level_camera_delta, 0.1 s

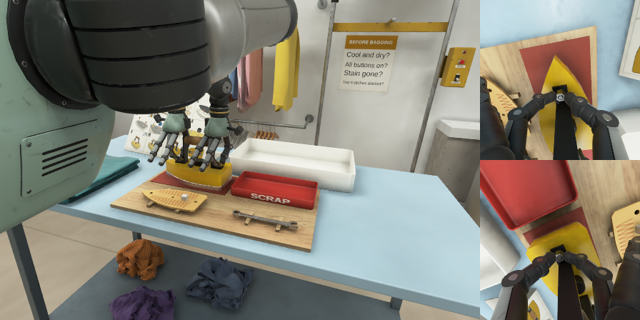R -58 321 844, 0 100 -1, -62 0 -78, 9, tips 0 -15 145, 23 99 132, 0 12 146, -23 101 131. L -197 322 892, 1 100 0, 55 -1 84, 10, tips 0 15 145, 23 -101 131, 0 -12 146, -23 -99 133. Base. Camera 417, 1 35 94, 100 -3 0

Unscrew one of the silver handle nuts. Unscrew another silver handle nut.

R500500501500454500491t500509496i500493505m500487494r500494505 L500500500500454500490t500492496i500506505m500513495r500507505 B500500500
